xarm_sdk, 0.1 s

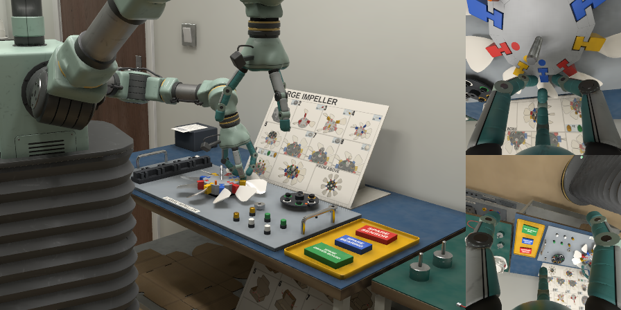R 389 -348 342, 0 0 -100, 0 100 0, 142, tips 0 -82 147, 71 41 147, -71 41 147. L 606 136 60, 24 -8 -97, -46 86 -19, 22, tips 0 24 146, 17 -9 146, -11 -8 145. Base. Camera -177 -1342 584, 43 86 -27, 89 -45 0
right.set_servo_cartesian([389.4, -348.0, 341.8, 179.8, 0.0, 180.0])
right.set_gripper_position(850)
right.move_thumb(0.0, -81.8, 146.7)
right.move_index(70.7, 40.8, 146.7)
right.move_middle(-70.7, 40.8, 146.7)
left.set_servo_cartesian([605.9, 136.0, 59.8, -168.8, 9.9, -149.8])
left.set_gripper_position(131)
left.move_thumb(0.0, 24.2, 146.5)
left.move_index(16.6, -9.2, 145.8)
left.move_middle(-11.1, -8.2, 145.2)
base.move(0.0, 0.0, 0.0)

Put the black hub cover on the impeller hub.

right.set_servo_cartesian([389.2, -348.0, 341.9, 179.8, 0.0, 180.0])
left.set_servo_cartesian([606.4, 135.5, 97.2, -170.7, 8.1, -150.1])
left.set_gripper_position(177)
left.move_thumb(0.0, 23.3, 146.5)
left.move_index(20.2, -11.4, 146.8)
left.move_middle(-19.3, -11.3, 146.1)
